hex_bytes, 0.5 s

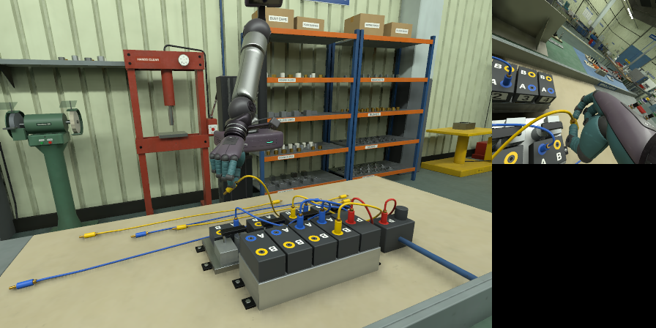R -39 219 610, -6 99 -16, -25 -17 -95, 2, tips 18 35 106, 20 58 108, 7 46 62, -10 43 55, -22 43 50. Base. Camera 1212, -1 25 97, 100 3 0

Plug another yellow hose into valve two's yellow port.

D7491563F80ABBFA90FFF80E8008078008008008008008008008008008087F380C800800800
